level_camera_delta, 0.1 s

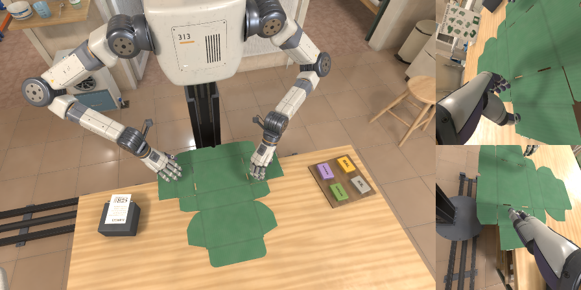R -286 903 524, -26 94 22, 89 32 -32, 29, tips 55 104 74, 26 143 97, 5 153 102, -18 145 98, -40 122 87. L 156 911 501, 28 95 -12, 76 -14 63, 66, tips 15 -6 124, 21 -86 125, 4 -88 125, -12 -88 122, -27 -89 109. Base. Camera 1762, -3 82 56, 100 4 0

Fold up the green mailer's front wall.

R508512561503506482501t500500500i500500500m500500500r500500500l499502497 L457503499506515508496t500498500i500501500m500502500r500502500l500500500 B500500500
